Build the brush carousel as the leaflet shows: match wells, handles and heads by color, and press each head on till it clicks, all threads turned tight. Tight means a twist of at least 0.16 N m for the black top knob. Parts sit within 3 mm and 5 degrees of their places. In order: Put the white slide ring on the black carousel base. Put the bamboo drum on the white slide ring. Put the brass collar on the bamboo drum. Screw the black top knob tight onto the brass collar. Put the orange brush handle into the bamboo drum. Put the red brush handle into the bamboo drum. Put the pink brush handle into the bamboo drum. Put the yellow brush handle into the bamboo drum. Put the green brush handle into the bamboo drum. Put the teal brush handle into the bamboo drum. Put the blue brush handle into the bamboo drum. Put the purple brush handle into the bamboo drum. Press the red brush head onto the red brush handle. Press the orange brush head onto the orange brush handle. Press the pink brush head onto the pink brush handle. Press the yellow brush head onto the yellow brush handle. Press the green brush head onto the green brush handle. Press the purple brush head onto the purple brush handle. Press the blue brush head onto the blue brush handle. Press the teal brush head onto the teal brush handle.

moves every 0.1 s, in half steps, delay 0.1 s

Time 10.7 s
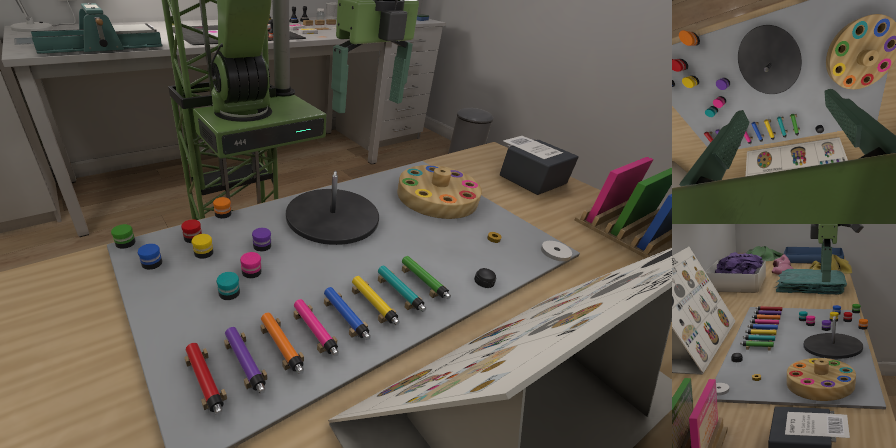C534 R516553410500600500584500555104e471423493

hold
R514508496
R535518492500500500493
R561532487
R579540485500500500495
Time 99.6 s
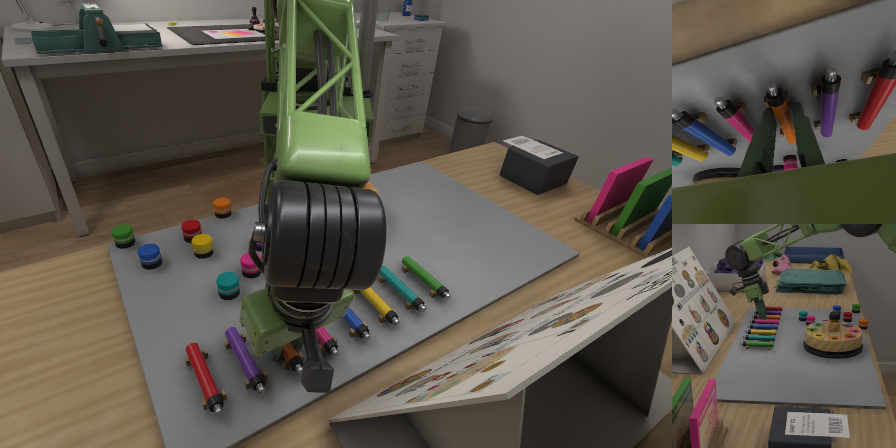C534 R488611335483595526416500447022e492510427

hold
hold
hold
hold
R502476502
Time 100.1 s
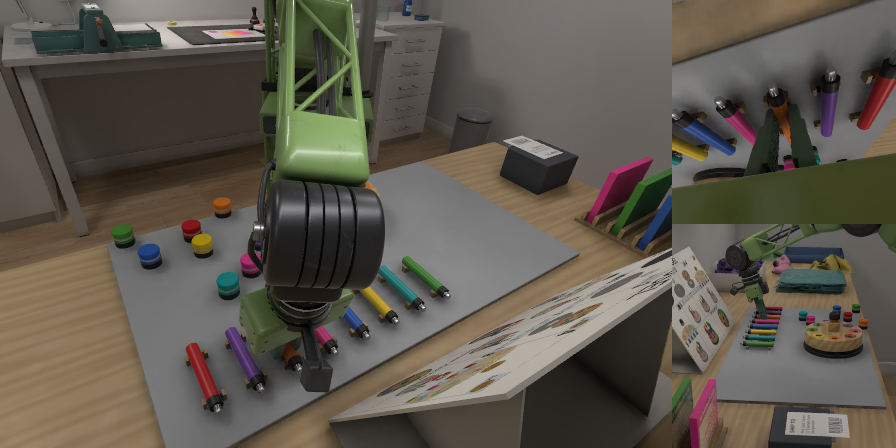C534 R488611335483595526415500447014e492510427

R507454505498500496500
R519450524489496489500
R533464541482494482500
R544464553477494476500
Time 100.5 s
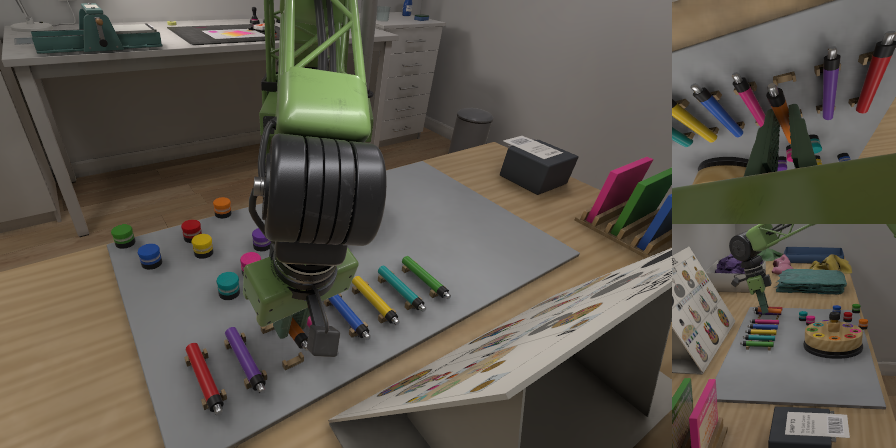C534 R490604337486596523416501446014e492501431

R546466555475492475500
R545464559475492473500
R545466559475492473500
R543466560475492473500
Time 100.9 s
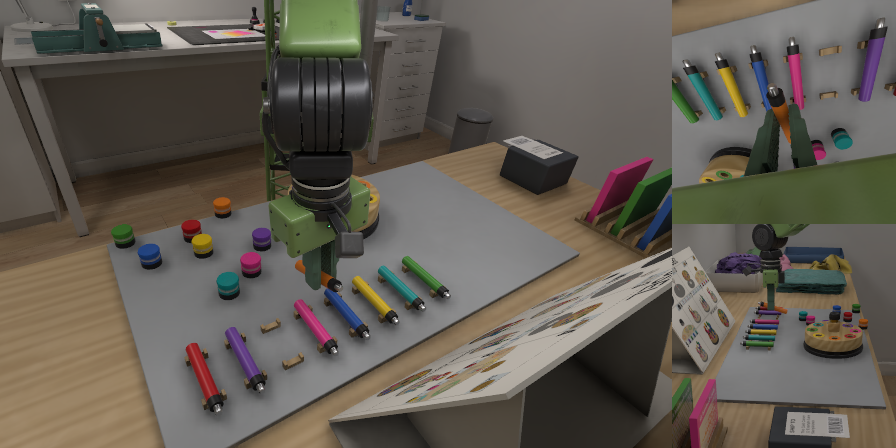C534 R501595351506600501421506440014e491476448

R541464562475492473500
R537462562475492473500
R537464562475492475500
R531470559477492476500
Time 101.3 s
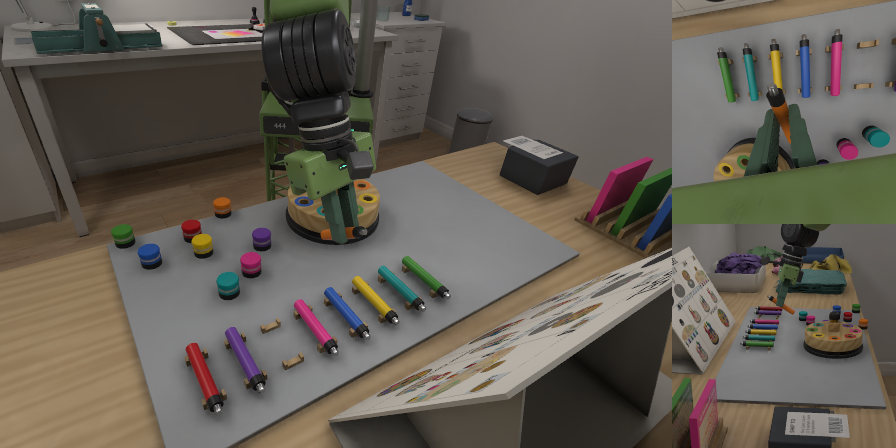C534 R511587365526595483426508433014e489457465

R524476552481492478500
R520482548484492480500
R519488546482494480500
R517492546482494482500
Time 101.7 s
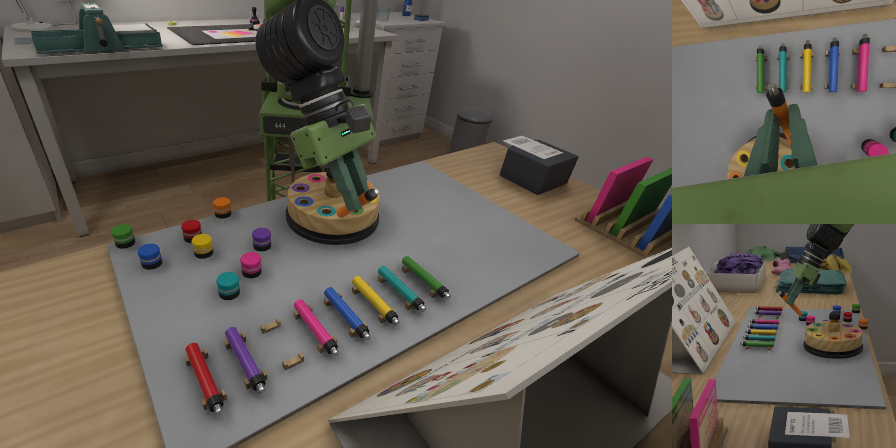C534 R516582377542586471431509428014e487447476

R515496547484494482500
R514496549484494480500
R512494551482492480500
R512492555479492478500
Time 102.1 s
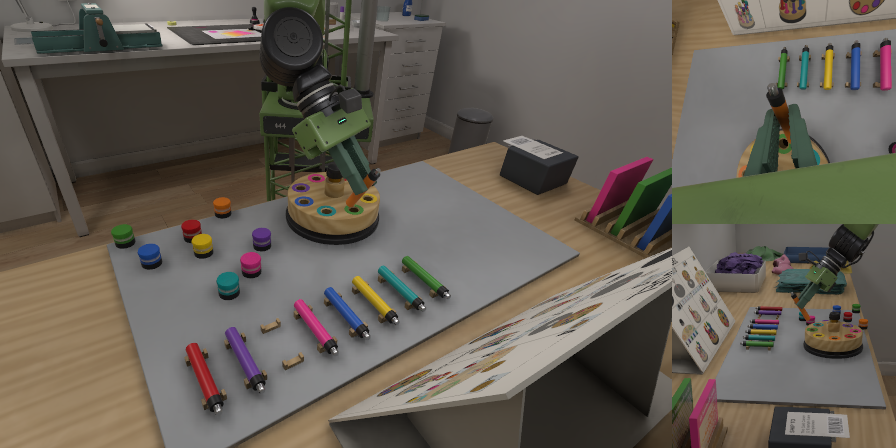C534 R519581386553576463435509425014e484443482

R513492563477492476500
R512492569475492475500
R510490573475492473500
R508490574475490475500
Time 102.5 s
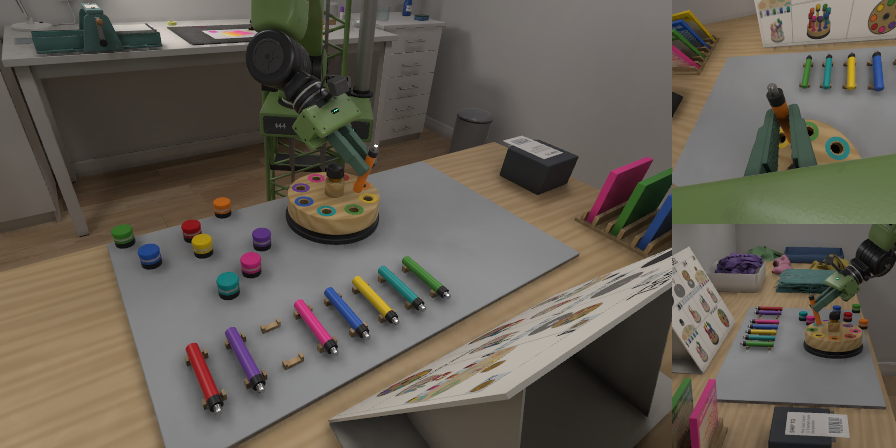C534 R522579402569555453441505419014e480441484

R506490570475490477500
R505494562479492476500
R503506542486494483500
R502514522493496491500
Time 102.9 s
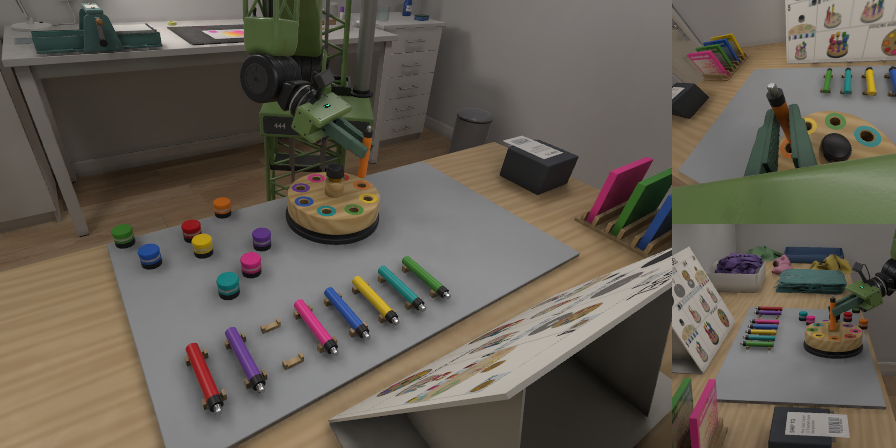C534 R523578417579535449446500416014e476444481

R503514510
R502508502498498498500
R500502502
hold
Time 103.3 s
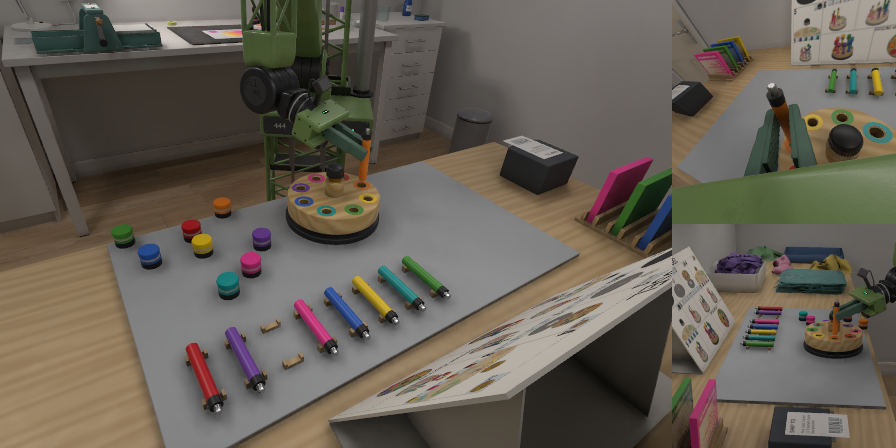C534 R523580419581531449447499415014e474447476

hold
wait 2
R500510498
R502520498502500502500
R502522498
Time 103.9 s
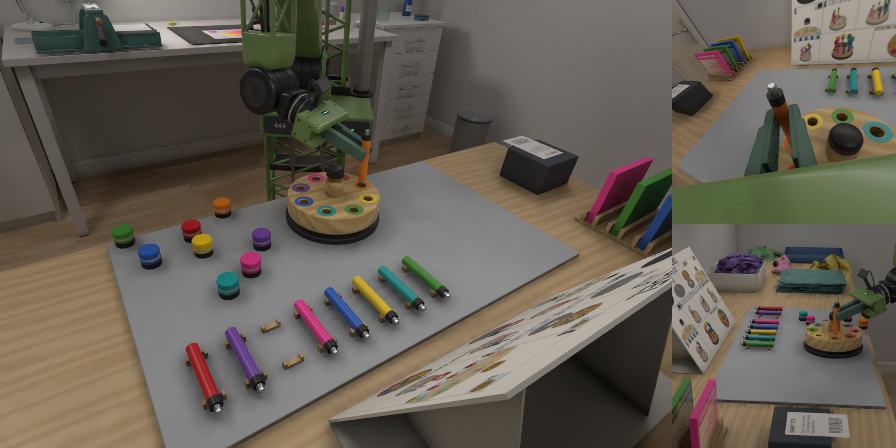C534 R523581419581531449447499415014e474448475

R500518500
R498524500
R500528500
R500524500
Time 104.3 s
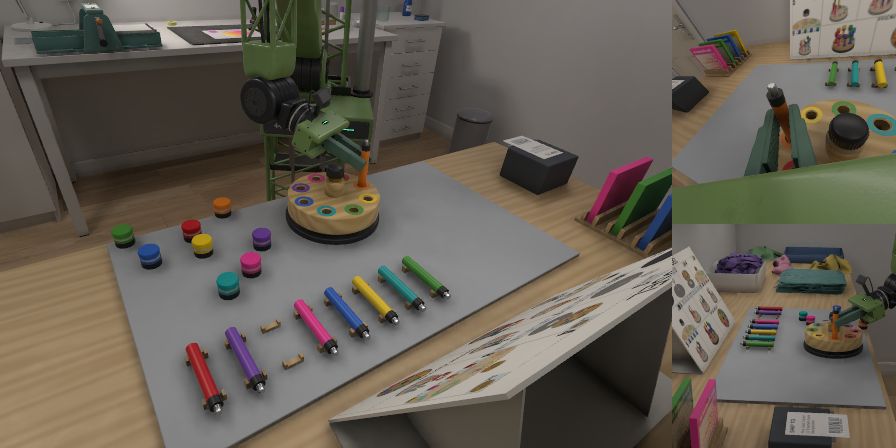C534 R523586418580532450447500415014e474452471

R500518500
R500510502
hold
R500500500
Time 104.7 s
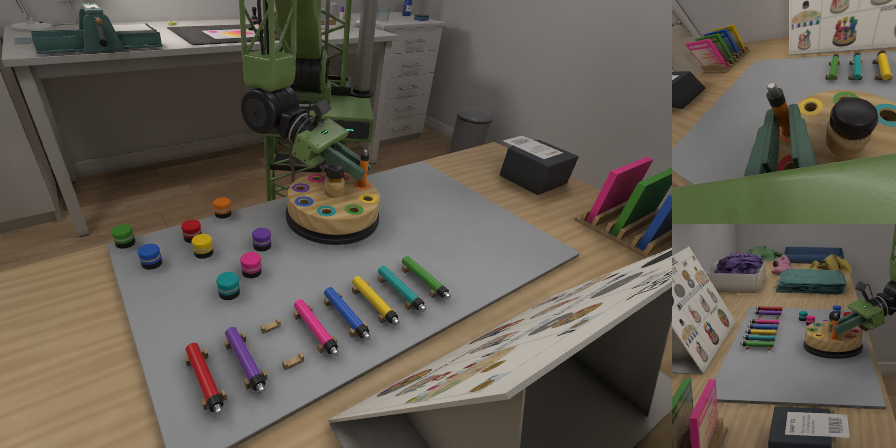C534 R523590418580532450447500415014e474455467

hold
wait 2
R500500500500500500511
hold
hold
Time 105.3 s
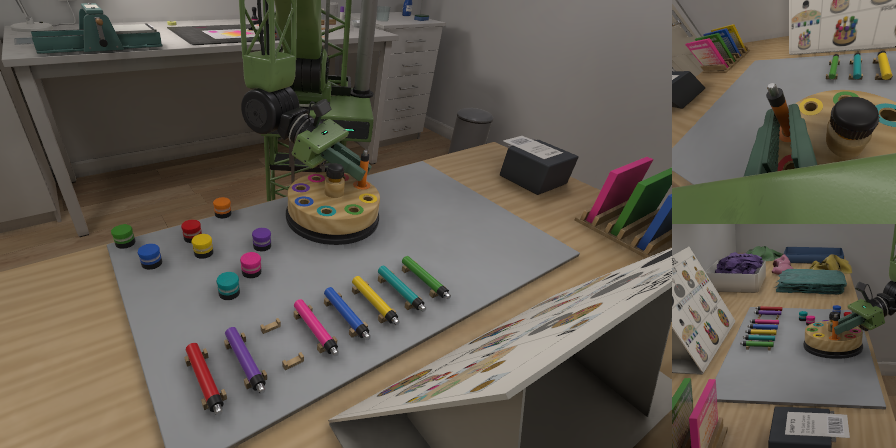C534 R523590418580532450447500415014e474455467

hold
hold
hold
R485484510
R472466517
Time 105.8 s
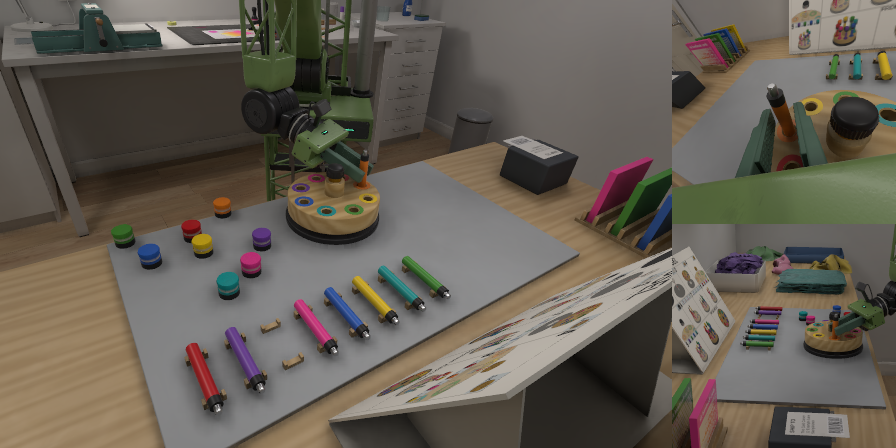C534 R523590418580532450447500415025e474455467

R469442514500500502500
R473430497504502504500
R472436467513504511500
R470460433520506520500
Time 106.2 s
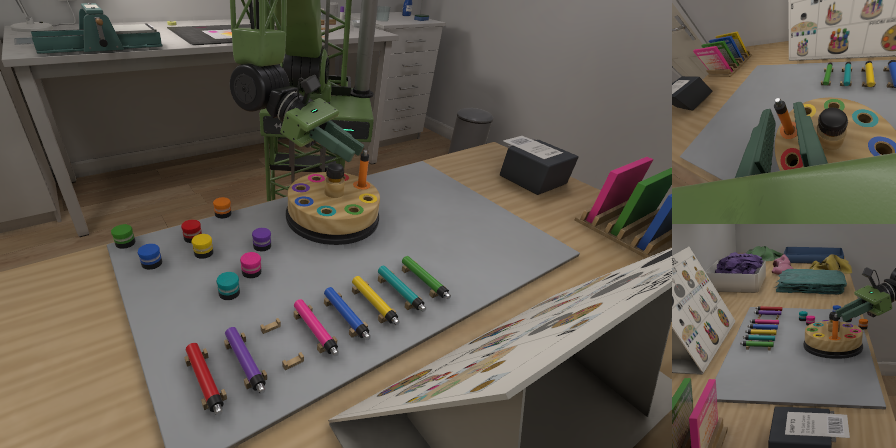C534 R517578420580533450446500416025e470445479

R468484417523508526500
R464500415525508527503
R462510414525508527500
R462510414525510525500
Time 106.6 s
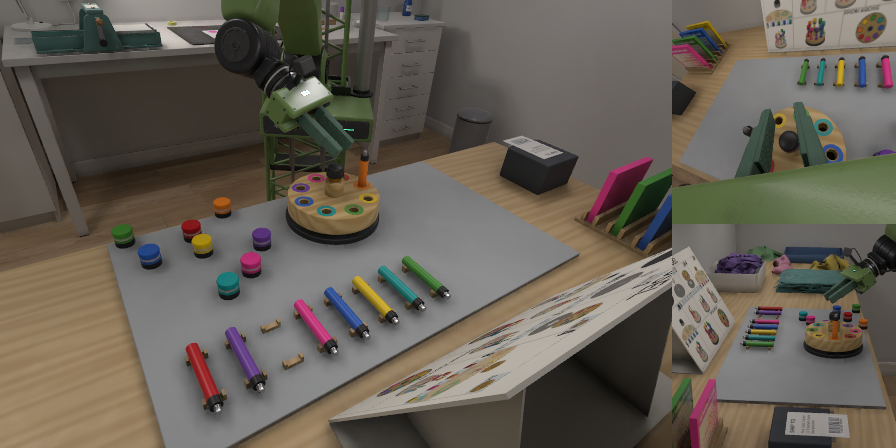C534 R511573406571552453443505418026e472438489

R465508421523510524500
R468510427521508524500
R470508431521508522500
R472506433521508522500
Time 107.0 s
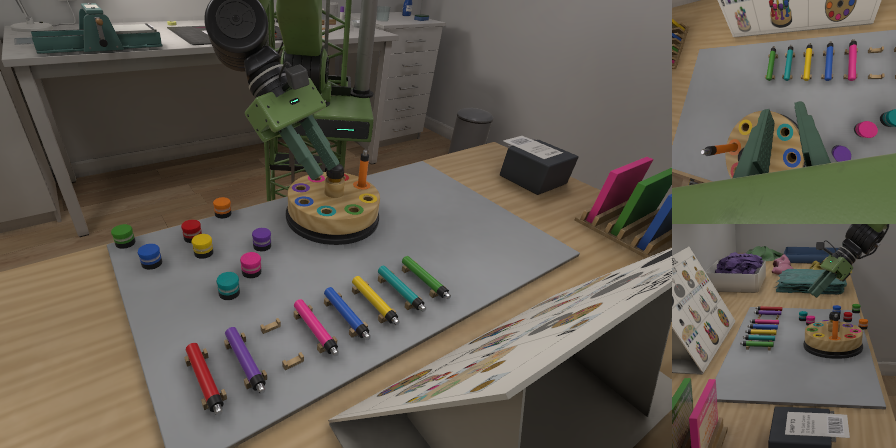C534 R503575388557572461437508423028e474440485

R471508435521506522500
R471508435520506520500
R468506433521508522503
R466506429521508524500
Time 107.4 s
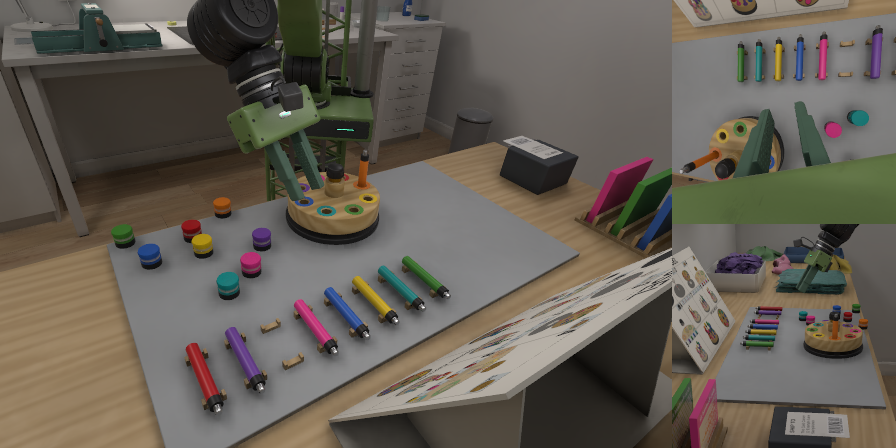C534 R496576373543586471432510428028e475447477

R466506427523508524500
R463506424523508526500
R463504420525508525500
R461504420525510525500
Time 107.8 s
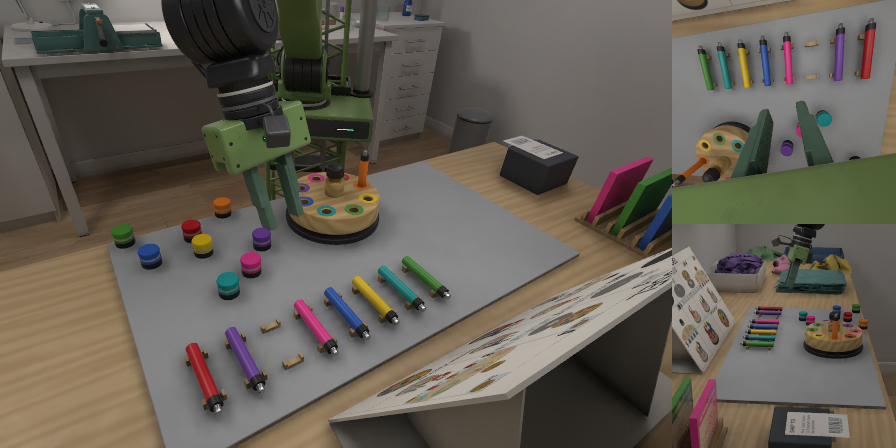C534 R488577357526595485426509433031e477458463

R461506422525508525500
R466502429523506524500
R471504435521506522503
R474506445518506520500
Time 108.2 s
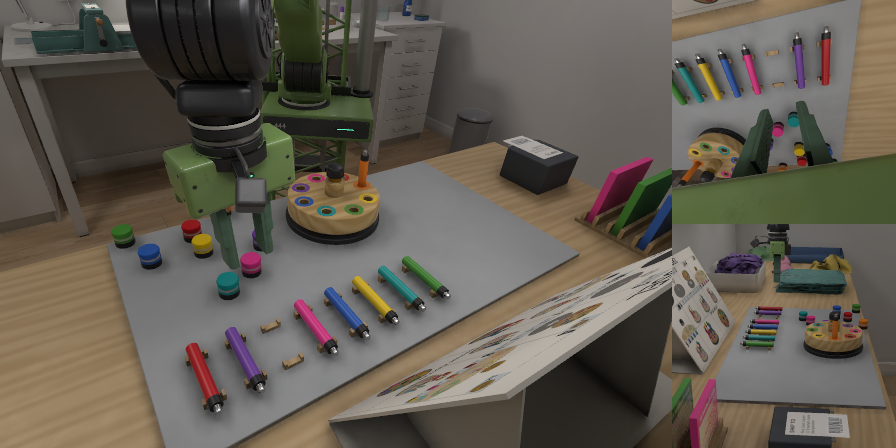C534 R479578338504600505420506440031e479479445

R478512450516506516500
R481512454516504514500
R481522460513504513500
R484544468511502511500
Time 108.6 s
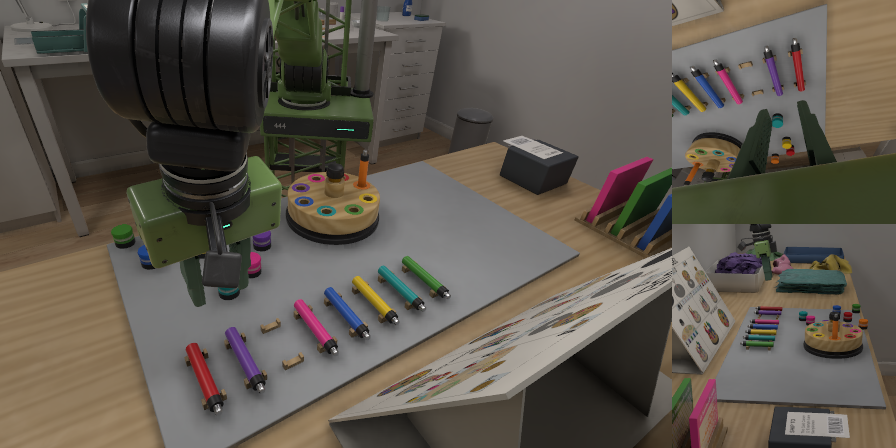C534 R473578326491598517417502445034e480503430

R487556473511502511500
R491568477509502507500
R494582487506500503500
R494572499
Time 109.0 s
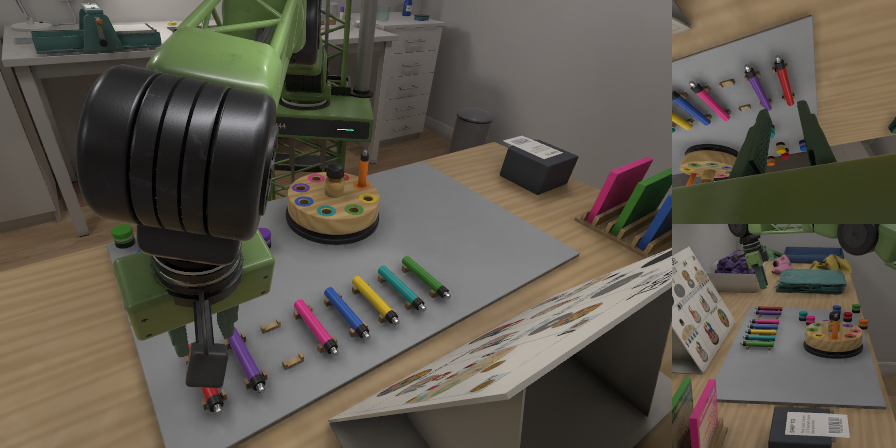C534 R470588320485596524415500447034e481527419

R496552502
R496528504500500500500
R500514502
hold
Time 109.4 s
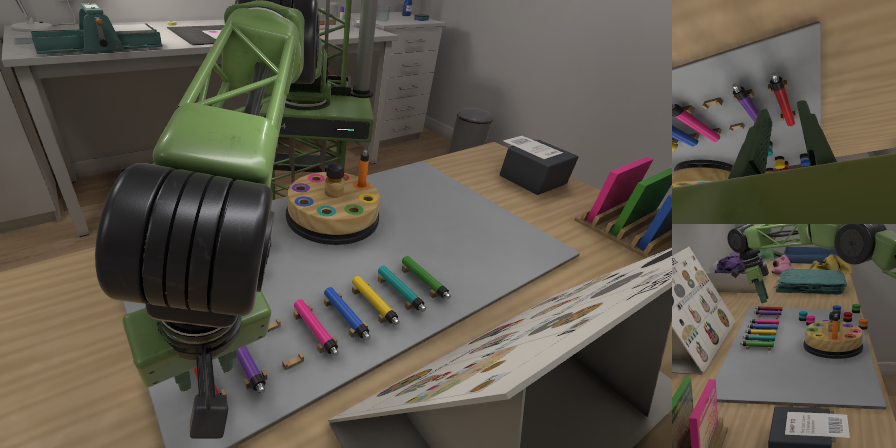C534 R469601319484595526415500447034e480532418

R500500500
hold
hold
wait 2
R497518506500500500497
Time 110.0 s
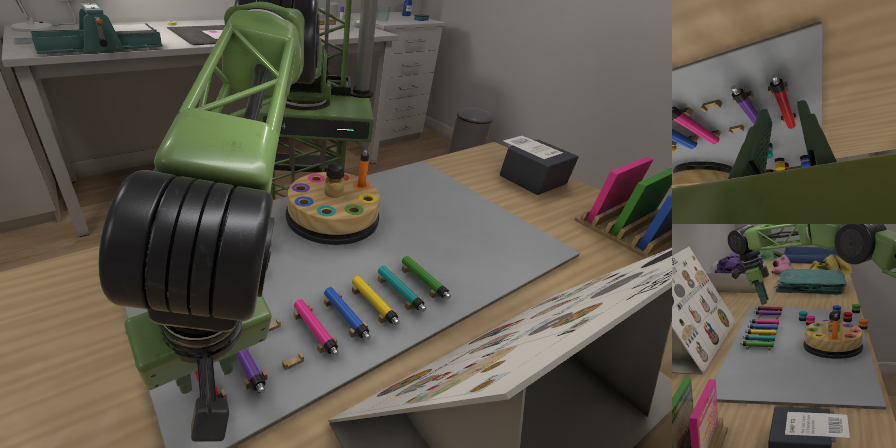C534 R469602320484595526415500447034e480531418

R493536511500500500494
R493538511
R495532509
R497518506
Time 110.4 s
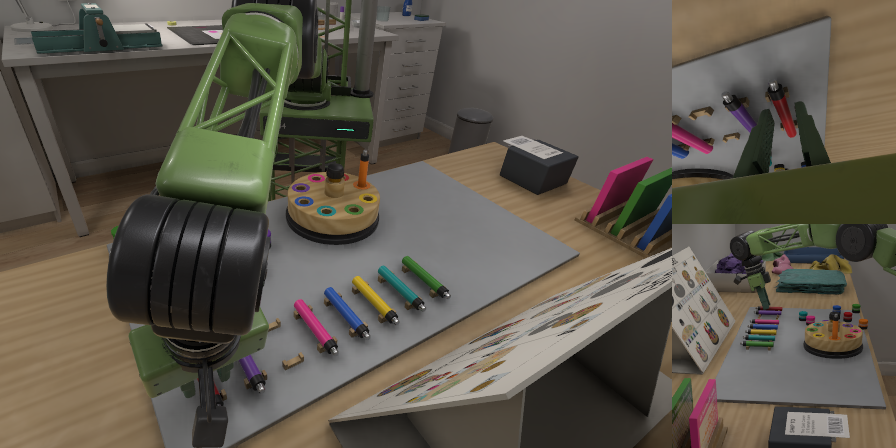C534 R468609321484595526415500447028e480530419

hold
hold
R500500500500500502472
R500500500
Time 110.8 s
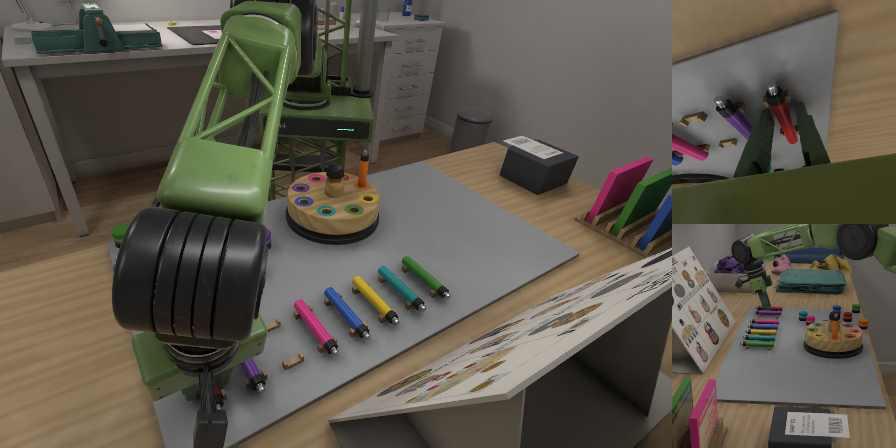C534 R467611322484595526415500447028e479529419

hold
hold
hold
hold
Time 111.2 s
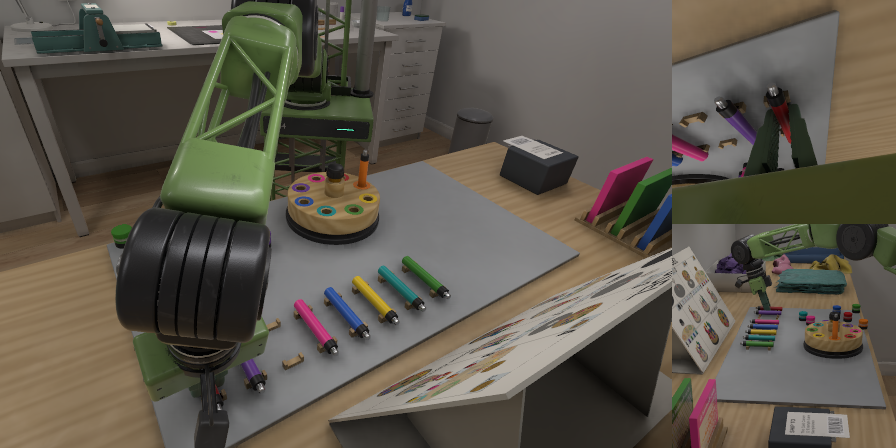C534 R467611322483595526415500447014e480529419

hold
hold
R500478502500500498500
R499458506
R497458523493496493500
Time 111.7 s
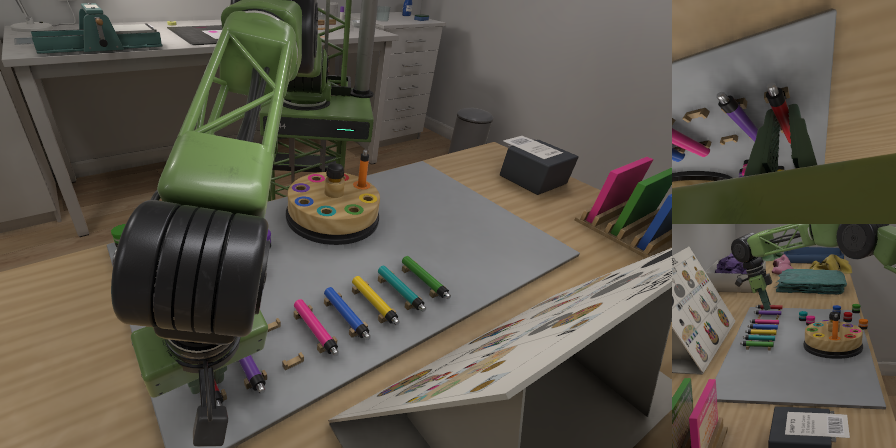C534 R467608322484595526415500447014e480528419

R496478537491494489500
R495478549488496487500
R498484553486496483500
R497480565484494480500
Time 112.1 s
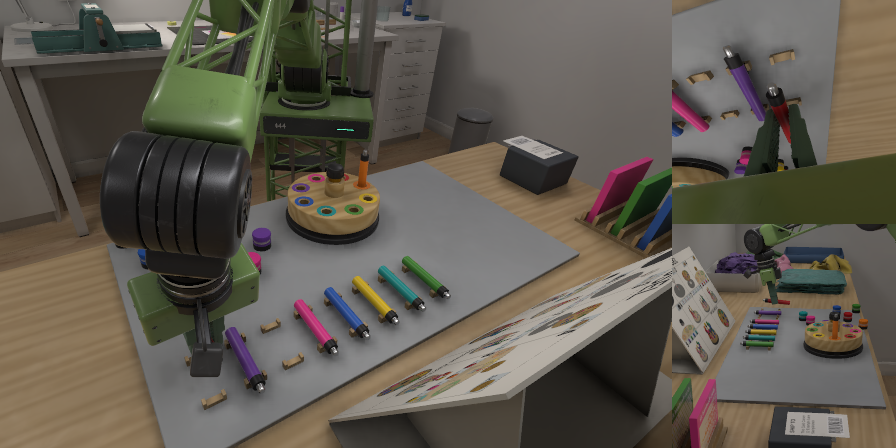C534 R466603329489597520417502444014e477508427

R496478571481494478500
R499478579479492476500
R499476585477490474500
R504474586477490474500
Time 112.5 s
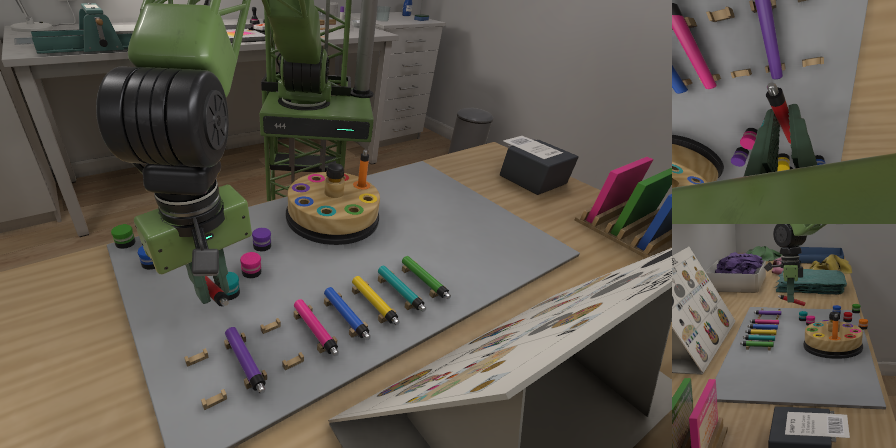C534 R466598348507600503422507438014e471481444

R509474583479492474500
R513474583479492474500
R517472583477490472500
R523472580477490472500
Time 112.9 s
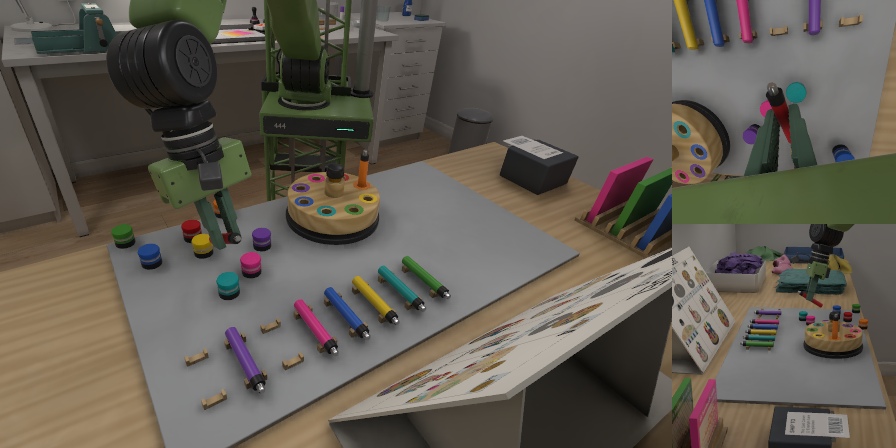C534 R468592367526596486428510432014e465461462

R529472579479490474500
R537474576479490474500
R543472574477490472500
R547470573477490472500
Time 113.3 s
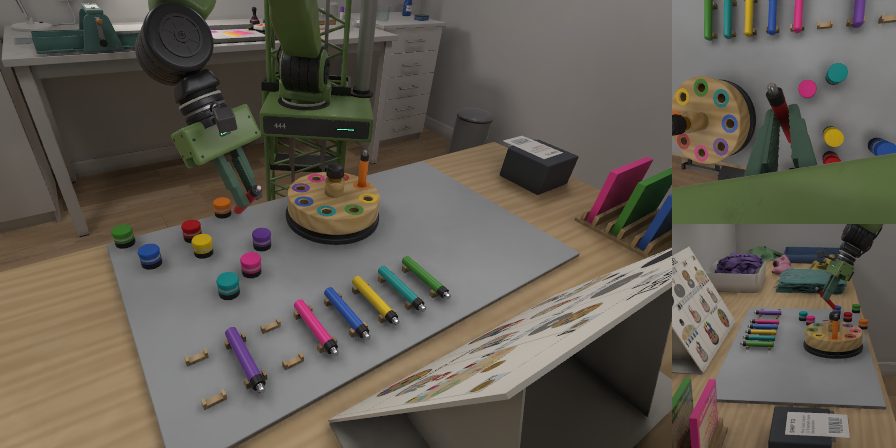C534 R474587382543587474434511426014e462448476

R550472571477490472500
R560476570477488472500
R566480567477488472500
R570484567477490472500
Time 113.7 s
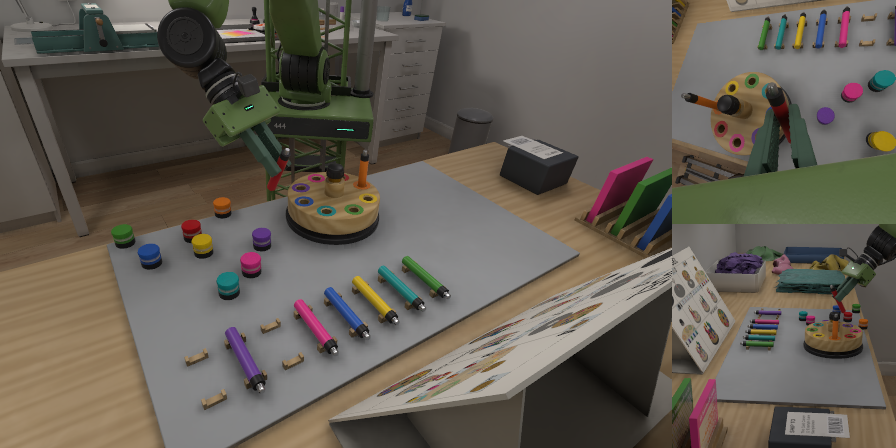C534 R485581399560571463441509420014e461441486

R572488566477490470500
R574490566477488470500
R572490564477488472500
R569490559479490474500
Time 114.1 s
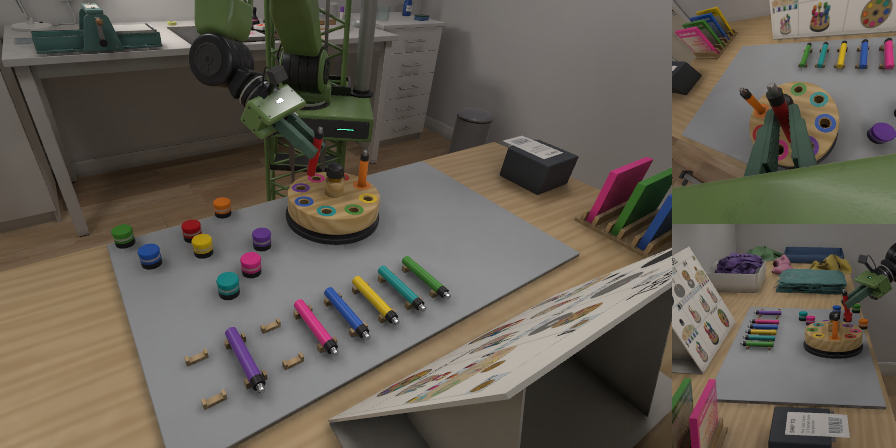C534 R502578416577548457449504414014e462441486

R560494548481492478500
R540506530488492485500
R520514514495494492500
R506510503498498496500
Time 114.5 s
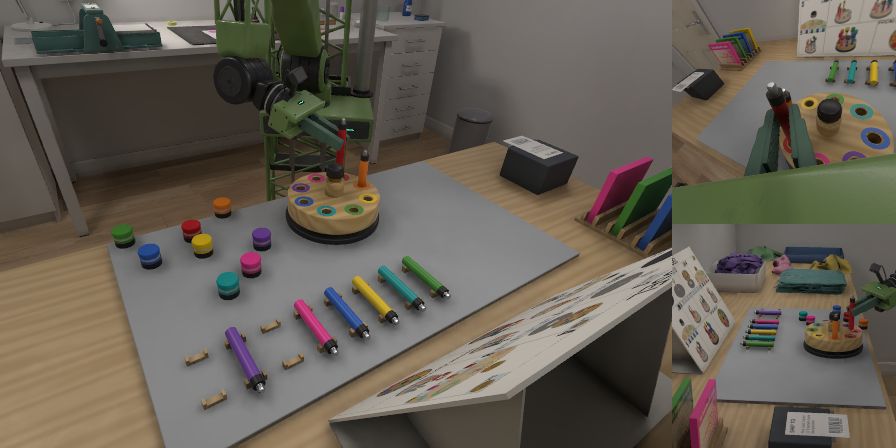C534 R513579426584533457454500411014e464445480

R504504500
hold
R500502500500500498500
hold
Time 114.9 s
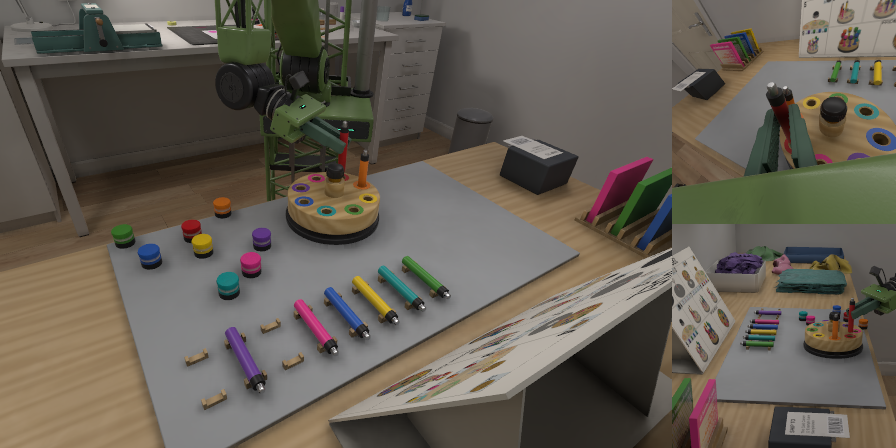C534 R514580426585531457454500411014e464447478

hold
hold
R500510500
R502520500500500502500
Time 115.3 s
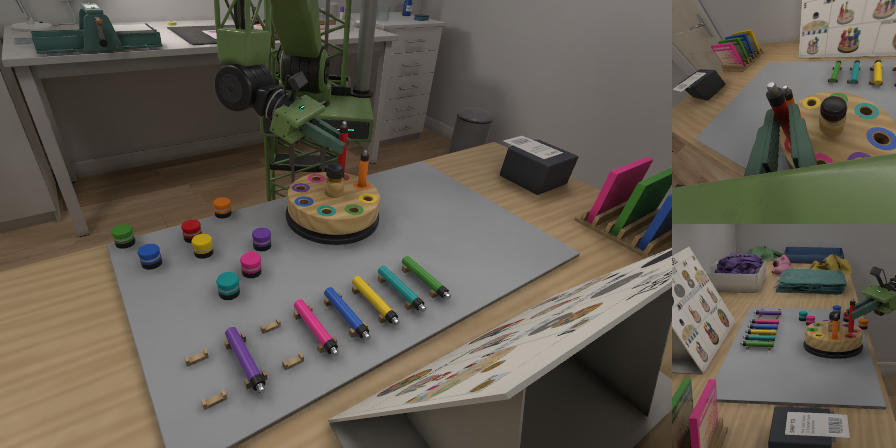C534 R513580426585531457454500411014e464447477

R502522498
R500520500
R498524500
R500528500
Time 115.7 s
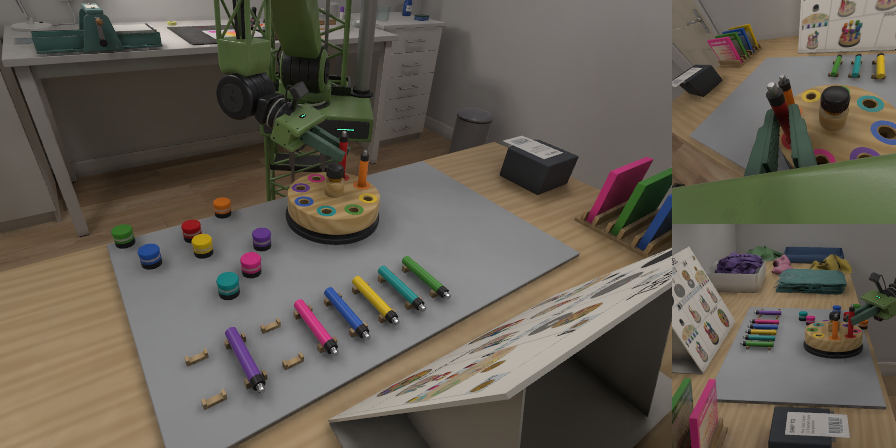C534 R513585426584532457454500411014e463450473

R500526500
R500520500
hold
hold
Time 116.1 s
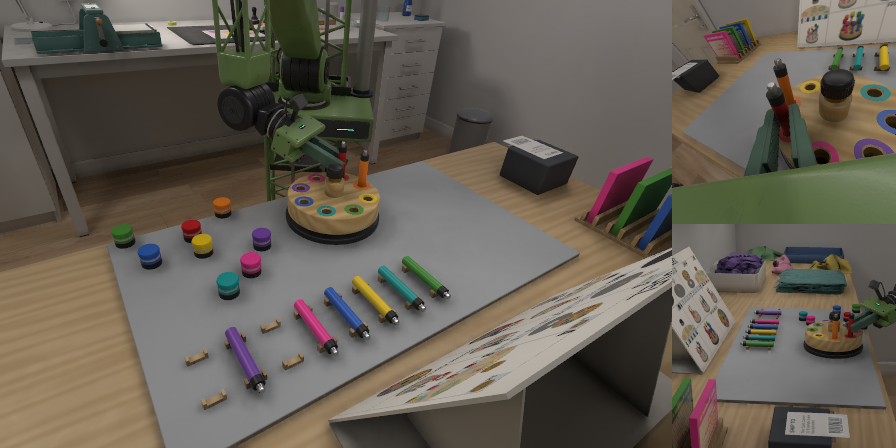C534 R513590426584532457454500411014e463455468

R500500500
hold
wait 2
R500500500500500500511
hold
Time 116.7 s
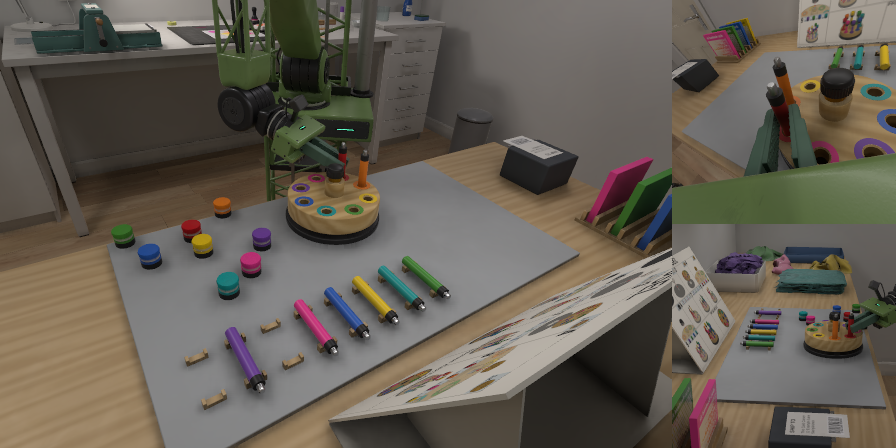C534 R514590426584532457454500411014e463455468

hold
hold
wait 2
R489482505
R475464509
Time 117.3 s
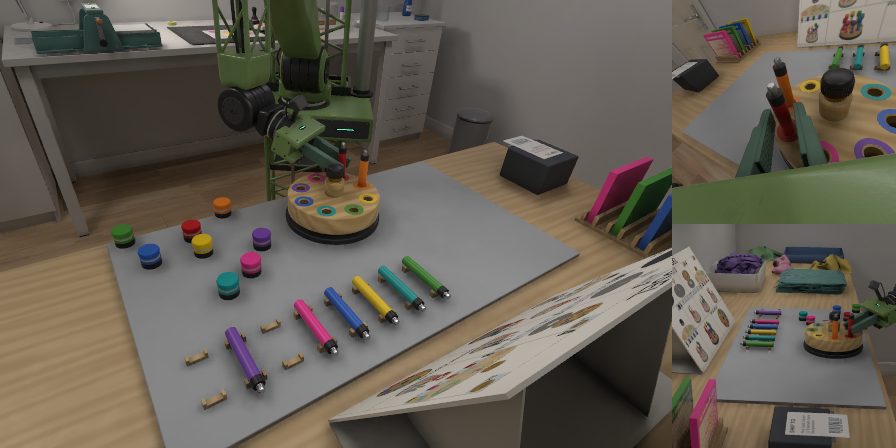C534 R514590426584532457454500411025e463455468

R464450506502500504500
R459448491507502509500
R454448465514506517500
R453458439521508522500
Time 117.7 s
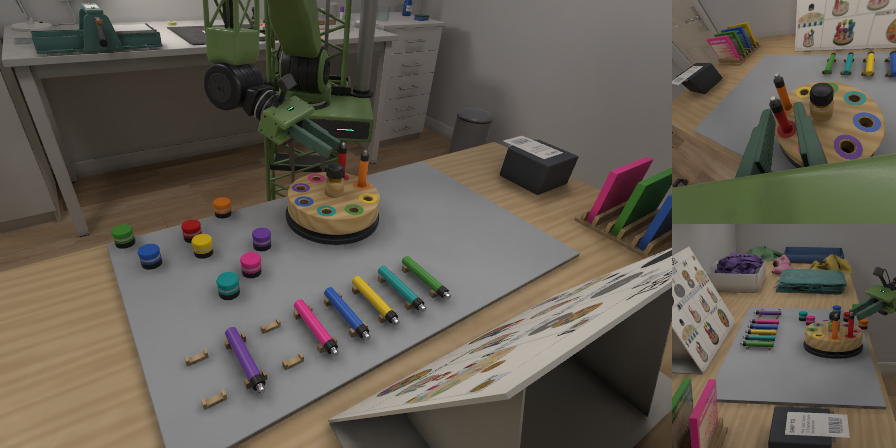C534 R507582427584534457454501411025e459446480

R456466429523510526500
R455470427525510525503
R460482428525510525500
R464496428523510528500
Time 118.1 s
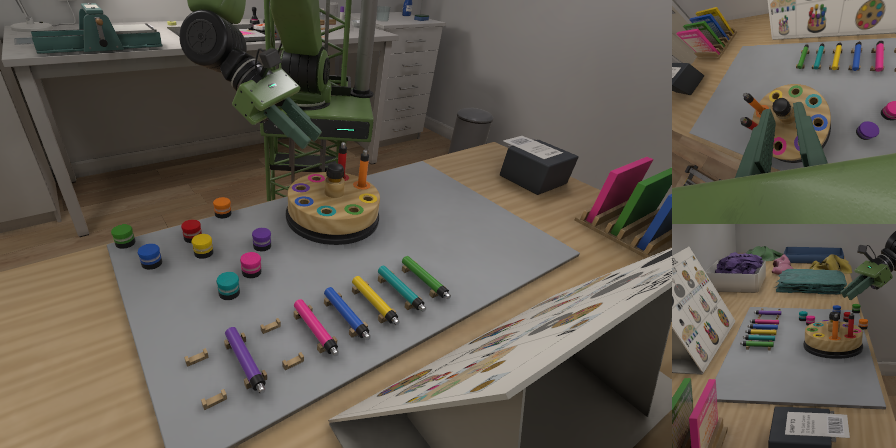C534 R497573414574554459448506415025e463436493

R470504429523510528500
R472508431523510528500
R474510430523510528500
R482508432521510526500
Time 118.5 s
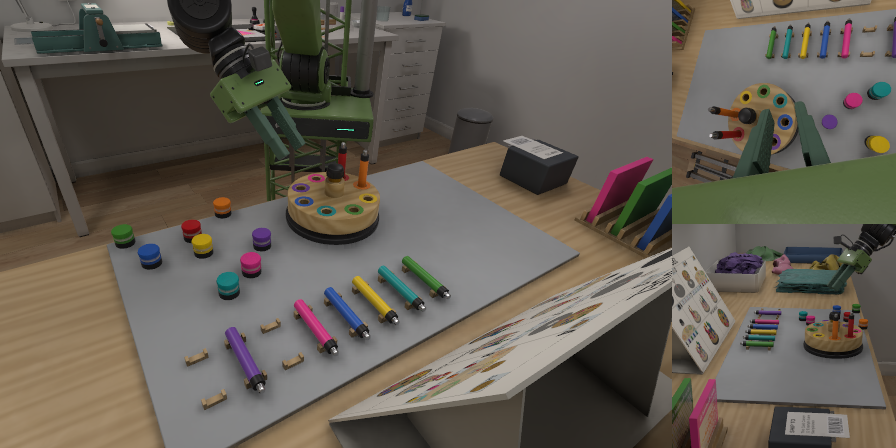C534 R488572396556576468440511421028e466437491

R488508433521510526500
R495508434523510526503
R501508434523510528500
R506508431523510528500
